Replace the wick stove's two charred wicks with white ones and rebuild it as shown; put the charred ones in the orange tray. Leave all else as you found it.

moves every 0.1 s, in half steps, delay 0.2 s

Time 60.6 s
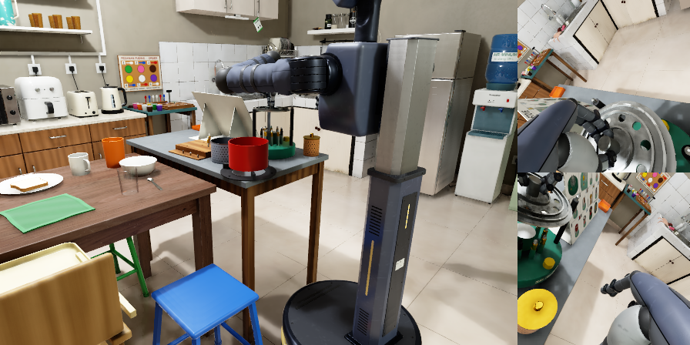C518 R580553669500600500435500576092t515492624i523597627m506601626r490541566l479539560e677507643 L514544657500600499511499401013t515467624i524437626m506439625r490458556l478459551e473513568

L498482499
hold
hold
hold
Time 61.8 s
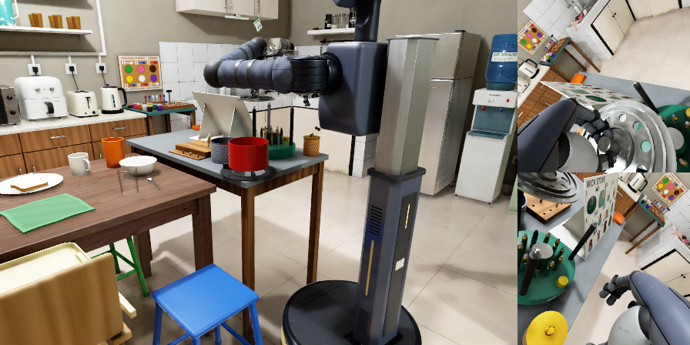C518 R560548665504600498425504566055t515512624i523582625m506580625r490541566l479539560e658502654 L491535646499600500527500404013t515467624i524438625m506440625r490458556l478458551e462510554

R419476483500484497500t500509500i500488500m500488500 L409518458499482502500
R417478481498484496500t500509500i500488500m500495500 L413534459500482500500e479514445
R416482483497484498500t500509500i500495500m500495500 L424544465502486501500e482516447
R417488484497482498500t500503500i500496500e418484507 L437554471500488503500e485520452
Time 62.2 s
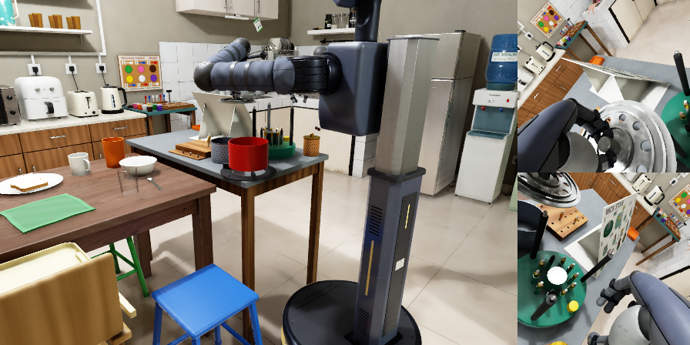C518 R542543661507600497417507556029t515523624i523568625m506567625r490541566l479539560e640499660 L471538637499600500539501408013t515467624i524438625m506440625r490458556l478458551e456513540

R417498484497482498500t500501500i501500500m501500500 L463574483
R417508484498484499500t501504499i500496499m500498499r500500499l500500499 L488588493
R419518483500484497500t500502500i500499500m500499500r500499500l501500500 L498600499
R419520483500484497500t501506498i499497499m499497499r500500499l500500499 L500600500
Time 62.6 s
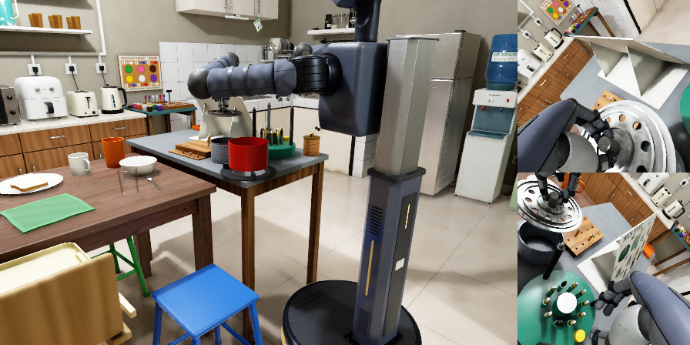C518 R523542657509599496411510544022t515528624i524565625m507565625r490541566l479539560e621497661 L461554633497600500544501410013t515467624i524438625m506440625r490458556l478458551e455519533

R426530483498484499500t501511497i499495499m500495498r500500497l501501498 L501590498
R438540487498486499500t500499500i500501500m500501500r500500501l500501500 L501574498
R459556492498492499500m500502501r500500501l500500501 L502552501e504518498
R478570496500496500500t499493502 L502532501e503510500
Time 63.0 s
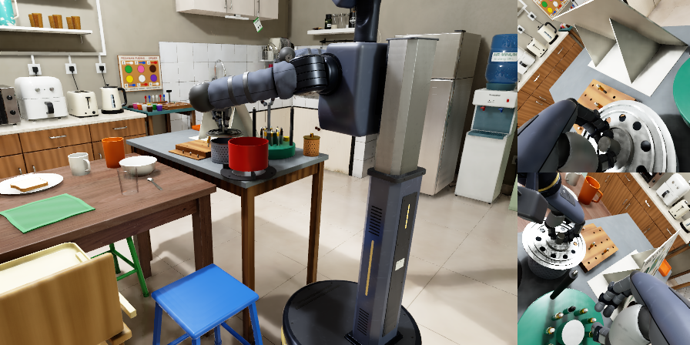C518 R507549654512599496407513533009t516536622i523560624m506561623r490540564l479539558e604500659 L461575633498600500544501410013t515467624i524438625m506440625r490458556l478458551e456529531

R490572497 L503514500e501504498
R494566498
R494550498500498500500
R496534499
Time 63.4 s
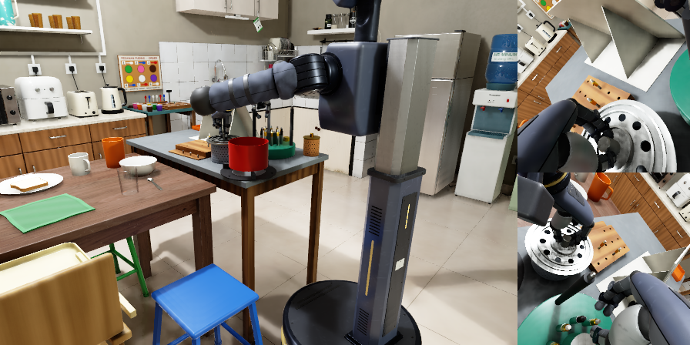C518 R503564653513599496406513531020t515529624i523564625m506564625r490540566l478539560e600508658 L461579633497600500544501410013t515467624i524438625m506440625r490458556l478458551e456530531

R498518499
hold
hold
hold
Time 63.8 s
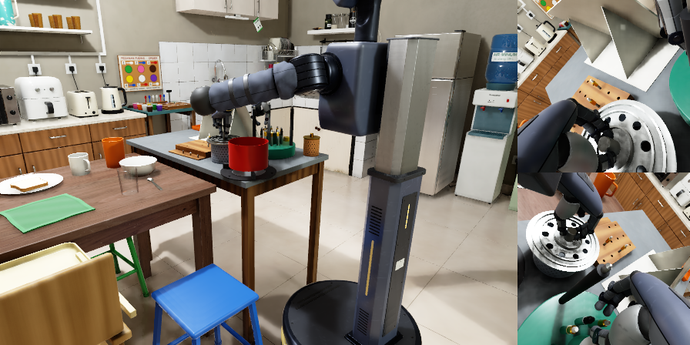C518 R503569653513599496406514530020t515529624i523564625m506564625r490540566l478539560e599510658 L461579633497600500544501410013t515467624i524438625m506440625r490458556l478458551e456530531

R500510503t500503500i500497500m500497500
R500524503t500504499i501500500m500499500
R500536503t501509498i500497499m500497499r500500498l501500498
R499538502t500501500i500501500m501500500r500499500l501500500
R498532499t501505499i499497500m500497499r500500499l500500499
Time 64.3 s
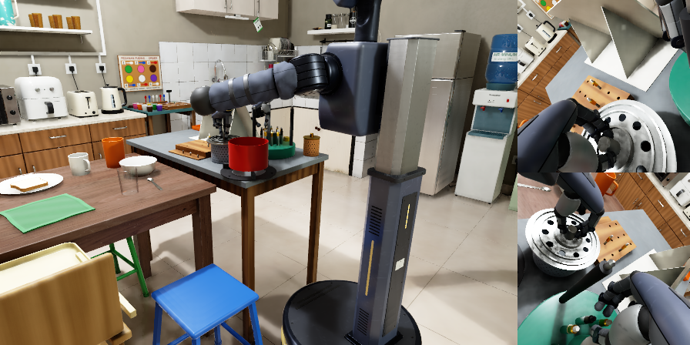C518 R503572653513599496406514530016t515532624i524563625m506562625r490540566l478539560e599513657 L461579633497600500544501410013t515467624i524438625m506440625r490458556l478458551e456530531

R500524500500502500500t501509497i499495499m500495498r500500497l500500498
R500512500t500498500i500501500m500500501r500500501l500500501
R500504500t500503499i500500499m500499500r500501500l501500500
Rt501509497i500498499m500497499r500501498l500501498
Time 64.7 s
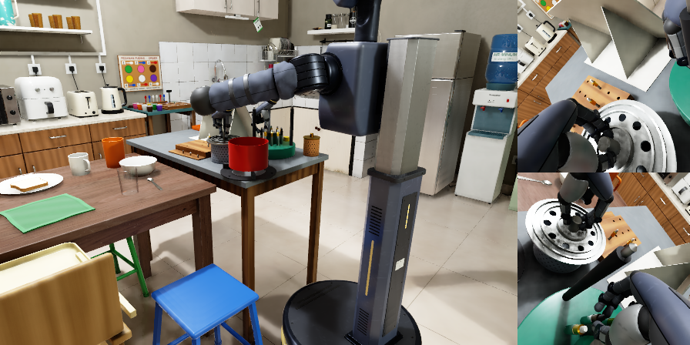C518 R503578653513599496406514531007t516537623i523559624m506559623r490540564l479539558e599515657 L461579633497600500544501410013t515467624i524438625m506440625r490458556l478458551e456530531

Rt501513496i499494498m499494497r500500497l501500497 Lt503483495i498511496r500499500
Rr500500497l501500497
Rr500500497l501501498
Rl500501498 Lt501491498i499506499m500503499
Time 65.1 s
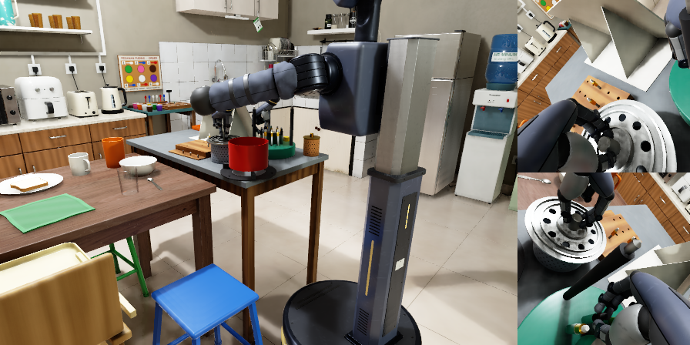C518 R503579653513599496406514531004t515538622i523559624m506557623r490540562l479539556e599515657 L462579633497600500544501410013t515468624i524438625m506440625r490457556l478458551e456530531

Rt501511496r500500497l500500498 Lt499500500i501500500m500501500r500501500
Ri500496499r500501497l500500498 L497500500t500501500i500499500m500498500
Rl500501498 L497498500t500503500i500497500m500497500
Rr500501498l500501498 L499494502t500503500i499496500m500496500
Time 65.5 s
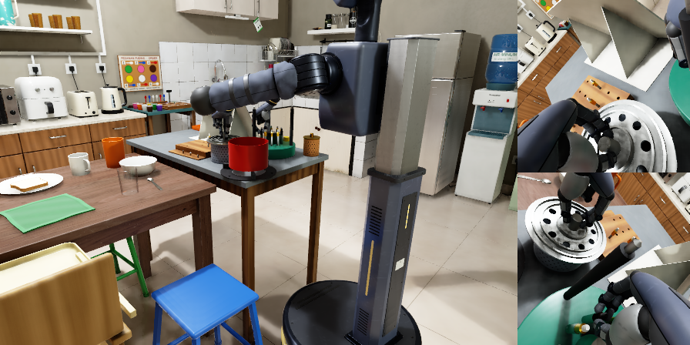C518 R503579653513599496406514531004t515539622i523559624m505556623r490540559l479540554e599515657 L462579633497600500544501410015t515469625i524437626m506440625r490457556l478458551e456530531

Ri499495499m500498500r500501498 L500486500t500508500i500492500m500491500r500501502l500501501
Rl500501499 L500478500t500508500m500491500r500503503l500501503
Rt502512496r499501499 L498472499r500501506l501503504
Rm500497499r499501499 L496466499r500501504l501501506
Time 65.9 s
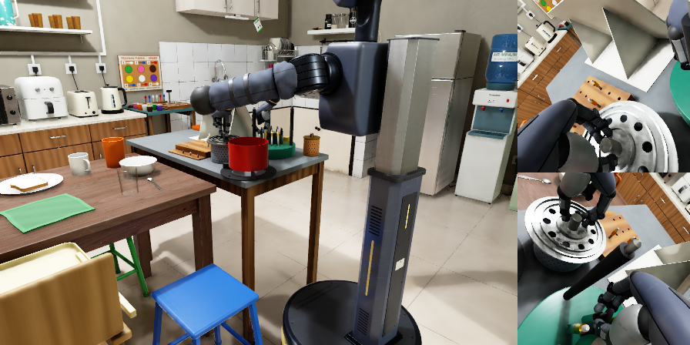C518 R503579653513599496406514531004t515539622i523559624m505556623r490542557l478541551e599515657 L461576633497600500544501410027t515474625i524431626m506433625r490459557l478459551e456528531

L490460497r500500503l501501503
Ri499495498 L486456495500500497500r500500502l500500502
Rt501513496i499494498 L485452494r500500502l500500502
R497492500 L485452494501500498500r500500502
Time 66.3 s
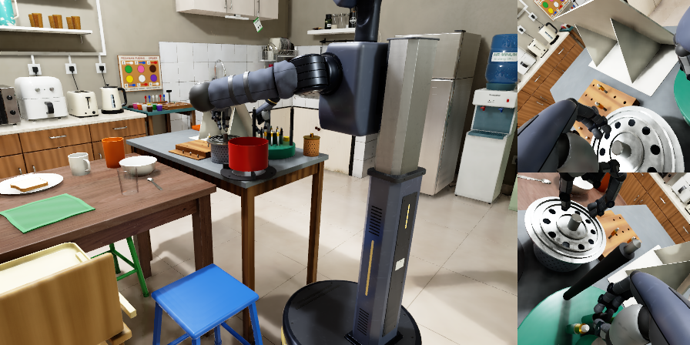C518 R503579653513599496406514531003t515539623i523559624m505556623r490543556l478542551e599515657 L460568632497600500544501410035t514479625i524428626m506428625r490460562l479461556e455525531

R499482502 L486456495r500500502
R497470500i499493498m500496499 L488462496r500500502l501500502
R497460500 L489468495r500500502
R497456500t501513495i499491497 L495474494501500498500
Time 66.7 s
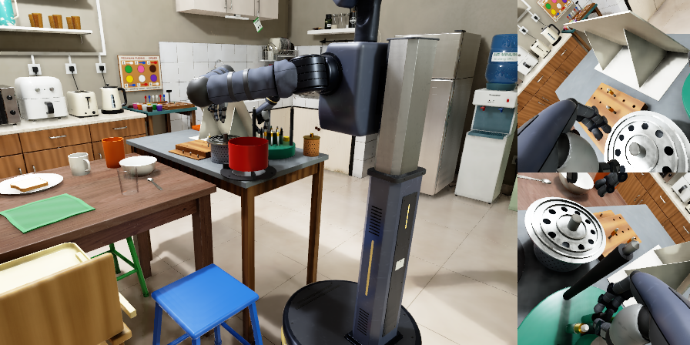C518 R503578653514599496406514531003t515540623i523560625m505556624r490543556l478542551e599514657 L457558631499600501544501410035t514479625i524428626m506428625r490460564l478461558e454521529

R498458499m500496498 L496480495e497484498
R498452499t501513495i498490497 L498488496e498490499
R498454499m500496498 Le500498500
R501456498t502510496i499494498m500496498
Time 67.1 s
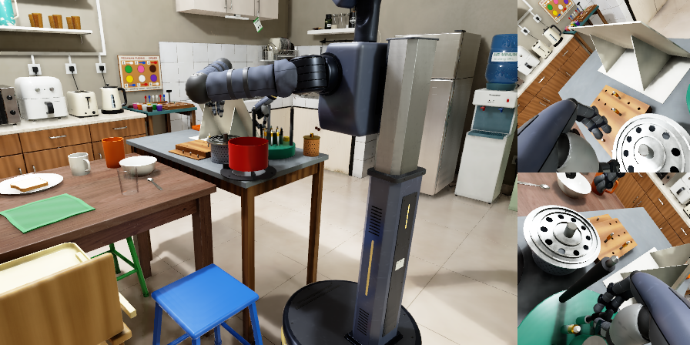C518 R503571653513599496406514531002t515541623i524560625m506555624r490543556l478542551e599510658 L455553630500600501544501410035t514479625i524428626m506428625r490460566l479461560e454519529

R504464498m500497499
R502464501i500497499
R500466500t499494504i501500502m501500503r500498510l501497509
R500476500m501499503
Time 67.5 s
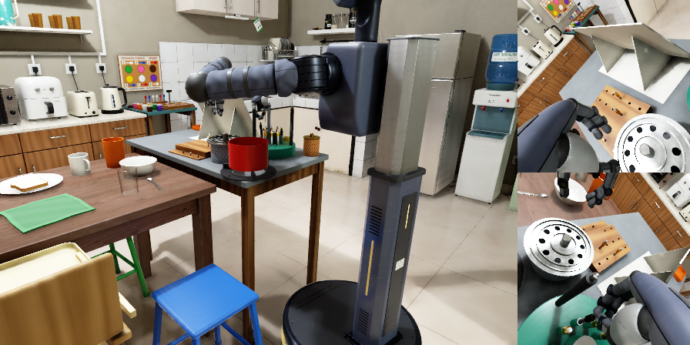C518 R503560653513599496406513531000t516547621i523555624m506553623r490543556l478542551e600506658 L455553630500600501544501410035t514479625i524428626m506428625r490460566l479461560e454519529

Rt499496503i500498501m501498502
R501498498t500498501i500497500m500499500l500500502
Rt500507497i499495498m499496497r501500500l500500499
Rt501514495i498493497m499493496r500500497l501500497
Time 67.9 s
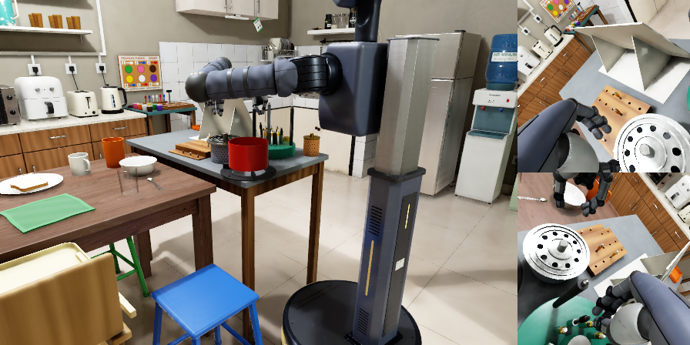C518 R503556653513599496406514531000t515542624i524554626m507552626r490541565l479539560e599504658 L455553630500600501544501410035t514479625i524428626m506428625r490460566l479461560e454519529

Rt501515494i498493497m499492496
Rt501508498i499496499m500496499
Rt500503498i500498499m500499499
Rt500495500i500503500m500505500r500500502l500500501
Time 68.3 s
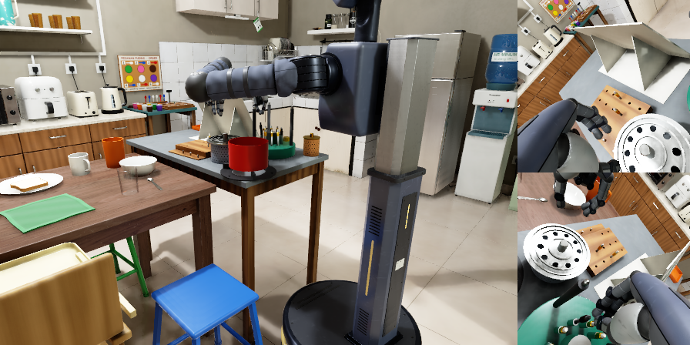C518 R503556653513599496406514531000t516545624i524553625m506550625r490541563l479539557e600504658 L455553630500600501544501410035t514479625i524428626m506428625r490460566l479461560e454519529

Rt499489501i501508500m500510500l500500502
Rt499489501m500510500
Ri500506501r500500502
Rl500500501
Ri499501500
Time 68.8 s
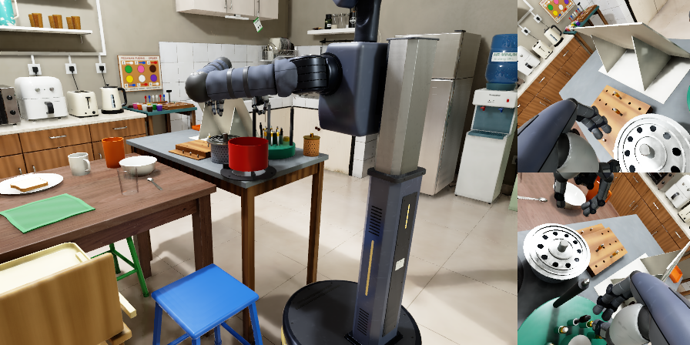C518 R503556653513599496406514531010t515535624i524559625m506560625r490541565l479539559e600504658 L455553630500600501544501410035t514479625i524428626m506428625r490460566l479461560e454519529

hold
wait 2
R500514500t500497500i500503500m500503500 Lt501496500i500503500m501503500
R497530500t500496500i500504500m500504500 Lt501494500i500511500m501511500
R497540500 Lt500494500i500506500m500507500
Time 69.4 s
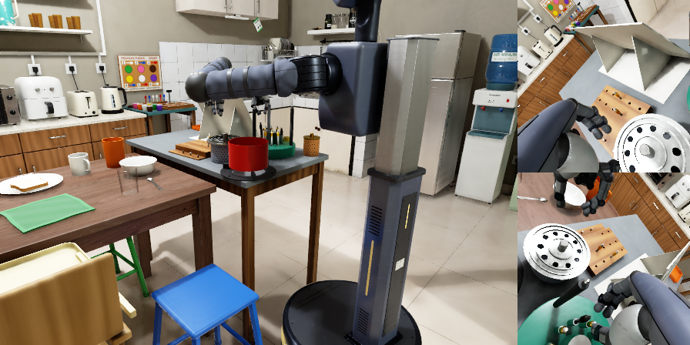C518 R503556653513599496406514531014t515533624i523561625m506561625r490540566l479539560e600505658 L455553630500600501544501410035t514479625i524428626m506428625r490460566l479461560e454519529

R499542502 Lt500494500i500506500m500506500
R500542500 Lt500495500i500503500m500503500
R500538500 Lt500499500i500501500m500501500
R500532500 Lt500494498i499504499m500504499r500500499l500500499
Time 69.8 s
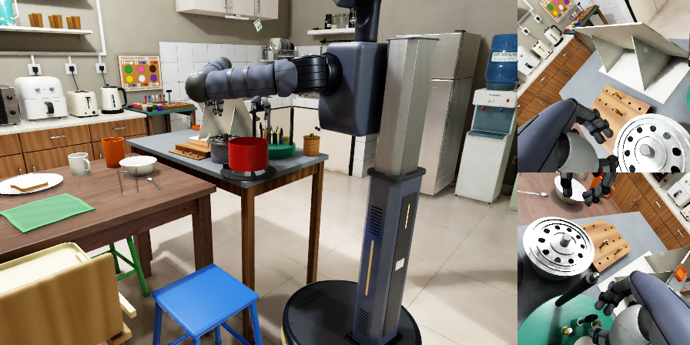C518 R502565654513599496406514531021t515529624i523565625m506565625r490540566l479539560e599509657 L455553630500600501544501410020t515472625i524436626m506437626r490460566l479461560e454519529

R500524500 Lt500498500i500501500m500501500r500499500l500501500
R501514498 Lt500498500i500501500r500500501l500501500
Lr500500501l500500501
R500500500 Ll500499500
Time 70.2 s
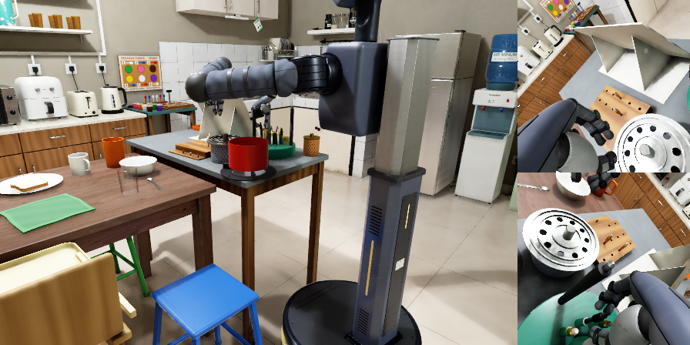C518 R502572653513599496406514531021t515529624i523565625m506565625r490540566l479539560e599512657 L455553630500600501544501410013t515467624i524439625m506440625r490460566l479461559e454519529

hold
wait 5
Rt500505500i500495500m500496500
hold
Ri500495500m500496500
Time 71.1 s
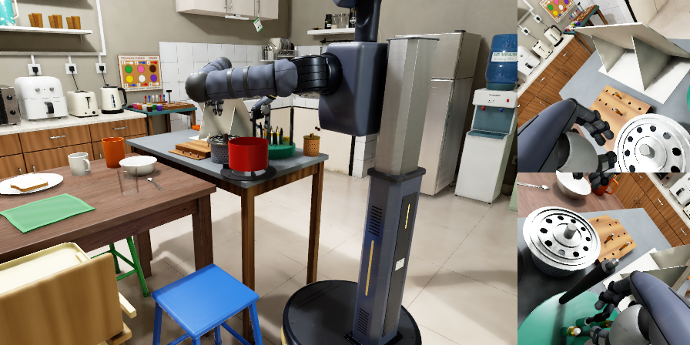C518 R502572653513599496406514531017t515531624i524563625m506564625r490540566l479539560e599512657 L455553630500600501544501410014t515468624i524439625m506439625r490460566l479461560e454519529

Rt500504500i500495500m500496500
Rt500504500i500495500m500496500
Ri500495500m500496500
Rt500504500i500498500m500496500
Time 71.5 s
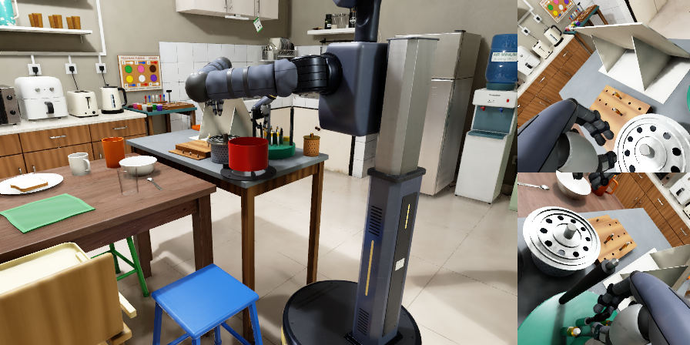C518 R502572653513599496406514531008t515535624i524558626m506560625r490540566l479539560e599512657 L455553630500600501544501410014t515468624i524439625m506439625r490460566l479461560e454519529

R500500500t501500500m501500500
Rt501508497i499495498m500497498r500500499l500501499
Rt502517493i498491496m500493496r500500497l501500497
Rt502519492i498490496m499492496
Rt502518493r500500497l501501497
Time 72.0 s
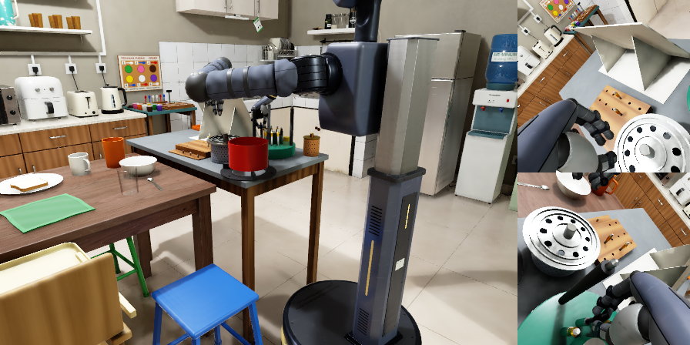C518 R502572653513599496406514531004t515538624i524555625m506557625r490541565l478539558e598512657 L455553630500600501544501410014t515468624i524439625m506439625r490460566l479461560e454519529

R501496498m499492496r500500497l501501497
R502490497
R504482498t502518493i498490497m500491496r500500497l500500498
R501474498t502519492i498490496m500490495r500500497l500500498
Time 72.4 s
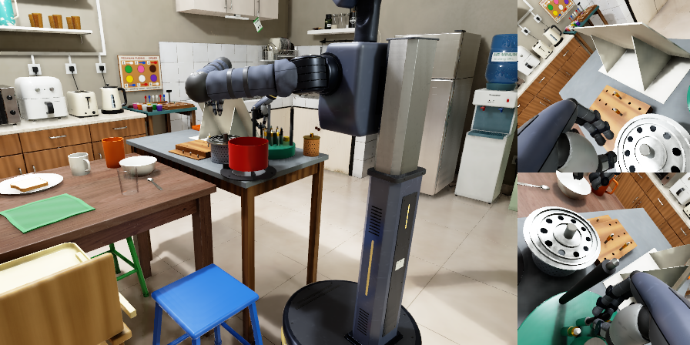C518 R502572653513599496406514531002t515539623i524555625m506558625r490540561l479540555e599512657 L455553630500600501544501410014t515468624i524439625m506439625r490460566l479461560e454519529

R501468498i497489496m500489495l500500498
R500468497500498500500t501520492r500501497l500501498
R501456498
R501452498
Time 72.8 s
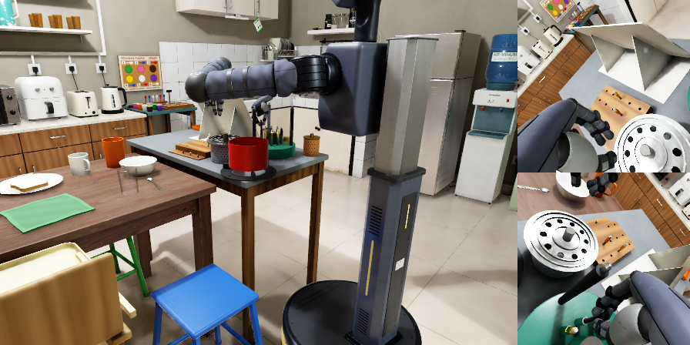C518 R502567653513599496406513531001t515539623i524554625m506558625r490541558l479540552e599510658 L455553630500600501544501410014t515468624i524439625m506439625r490460566l479461560e454519529

R502460501
R500470500t503519492m499488494r500501499l500501499
R500482500
R500490500
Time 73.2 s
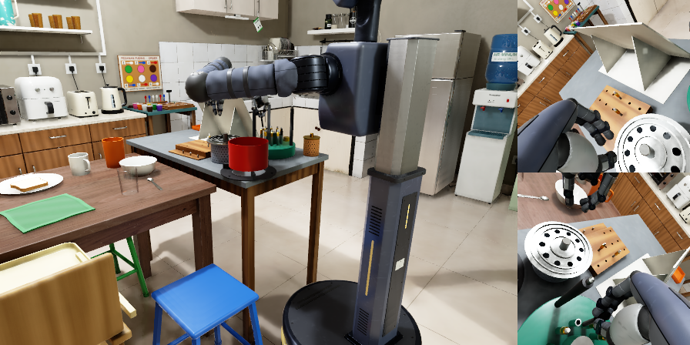C518 R502557653513599496406514530001t514540623i523553625m506558625r490542557l478541551e599505658 L455553630500600501544501410014t515468624i524439625m506439625r490460566l479461560e454519529

hold
hold
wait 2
R515492506500502500500 L508502513500508500500
R533480512500504500500 L518504530500516500500
